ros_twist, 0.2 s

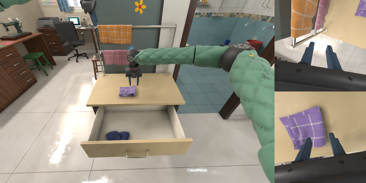R 824 27 880, 0 1 -100, 5 -100 -1, 43. L 956 263 1253, 36 1 -93, -93 -3 -36, 30. Base. Head 0 39. Camera 151 2 1362, 77 0 -64, 0 -100 0

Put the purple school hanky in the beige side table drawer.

right_twist: {linear: {x: 0.005, y: 0.017, z: -0.069}, angular: {x: 0.03, y: 0.01, z: -0.09}}
right_gripper: {position: 0.043}
left_twist: {linear: {x: 0.001, y: 0.002, z: -0.001}, angular: {x: 0.00, y: 0.00, z: 0.00}}
left_gripper: {position: 0.030}
cmd_vel: {linear: {x: 0.000, y: 0.000}, angular: {z: 0.00}}
head: {pan: 0.00, tilt: 0.00}
